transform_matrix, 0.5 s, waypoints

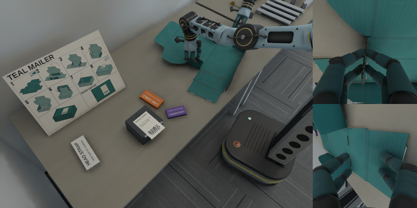R 452 -242 791, -4 70 -71, 4 -71 -70, 57, tips 19 -36 131, 19 37 131, -19 37 131, -19 -37 131. L 541 129 808, -24 -1 -97, 5 -100 0, 0, tips 19 7 131, 19 -5 130, -19 -7 131, -19 5 130. Base. Camera 221 946 1619, 33 -48 -81, -83 -56 -1
right matrix: 0.998 0.041 -0.039 0.452 0.057 -0.708 0.704 -0.242 0.001 -0.705 -0.709 0.791; gripper: 0.057; thumb: 0.019 -0.036 0.131; index: 0.019 0.037 0.131; middle: -0.019 0.037 0.131; ring: -0.019 -0.037 0.131
left matrix: 0.968 0.053 -0.244 0.541 0.051 -0.999 -0.015 0.129 -0.244 0.002 -0.970 0.808; gripper: 0.000; thumb: 0.019 0.007 0.131; index: 0.019 -0.005 0.130; middle: -0.019 -0.007 0.131; ring: -0.019 0.005 0.130
base: 0.000 0.000 0.000

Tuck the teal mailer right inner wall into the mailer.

right matrix: 0.998 0.042 -0.041 0.452 0.059 -0.706 0.706 -0.295 0.001 -0.707 -0.707 0.807; gripper: 0.066; index: 0.019 0.043 0.131; middle: -0.019 0.044 0.131; ring: -0.019 -0.036 0.131
left matrix: 0.973 0.055 -0.222 0.542 0.055 -0.998 -0.010 0.128 -0.222 -0.002 -0.975 0.808; thumb: 0.019 -0.018 0.115; index: 0.019 0.026 0.107; middle: -0.019 0.027 0.106; ring: -0.019 -0.026 0.107
